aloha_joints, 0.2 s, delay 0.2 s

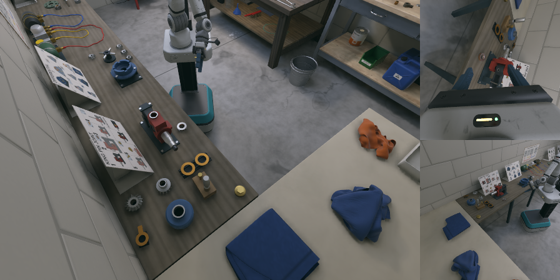R joints -30 7 137 -104 34 43, 524 125 256, 79 -18 -59, 58 -10 81, 80. Torso joints 503. Base. Camera 1526 152 1059, -55 1 -84, 5 100 -2
[-0.521, 0.121, 2.396, -1.809, 0.599, 0.757, 0.73, 0.503, 0.000, 0.000, 0.000]

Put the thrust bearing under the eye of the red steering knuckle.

[-0.373, 0.387, 2.215, -1.810, 0.546, 1.328, 0.73, 0.503, 0.000, 0.000, 0.000]
